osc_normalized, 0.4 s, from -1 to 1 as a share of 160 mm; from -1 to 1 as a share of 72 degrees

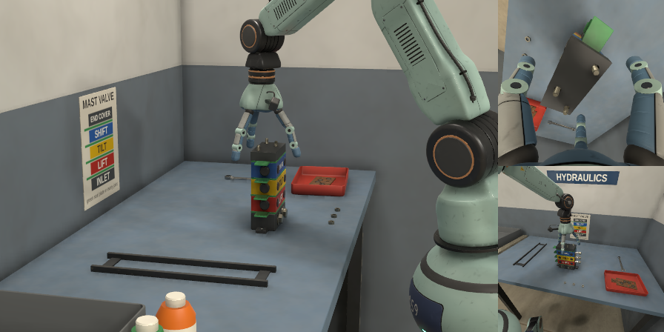R 266 -398 172, 1 -1 -100, 92 -39 1, 142, tips 0 -81 147, 70 40 147, -70 40 148. Base. Camera 583 1232 505, -17 -96 -22, -98 17 0

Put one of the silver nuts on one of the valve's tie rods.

[0.000, 0.000, 0.081, 0.000, 0.000, 0.000, -0.74, 0.000, 0.079, -0.003, -0.067, -0.041, 0.000, 0.066, -0.034, 0.001, 0.000, 0.000, 0.000]
